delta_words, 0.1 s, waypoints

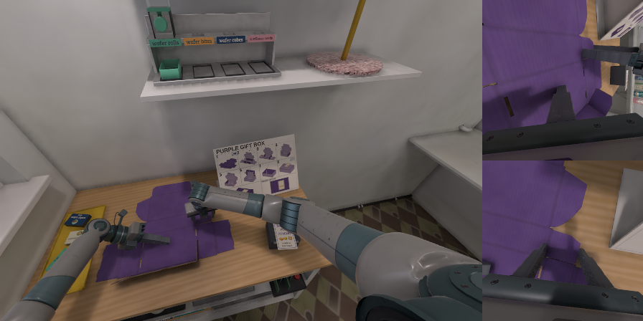R -179 803 485, -13 97 23, 94 4 34, 74. L -319 804 371, 73 66 18, 65 -75 14, 0. Base. Camera 819, 0 67 74, 100 0 0

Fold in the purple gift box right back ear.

R left 9 up 4 away 1 cw 7 tipleft 5 close 2 L right 3 down 15 near 4 tipnear 1 tipleft 1 B500500500
